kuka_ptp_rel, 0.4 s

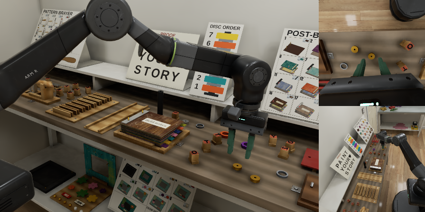R joints 50 67 35 0 78 -48, 476 -592 57, 0 1 -100, 3 100 1, 38. Torso joints 458. Base. Camera -243 -716 462, 82 43 -37, 47 -88 2

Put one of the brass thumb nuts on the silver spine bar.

PTP_REL {A1 0.08, A2 0.72, A3 0.14, A4 0.00, A5 -0.85, A6 -0.08}
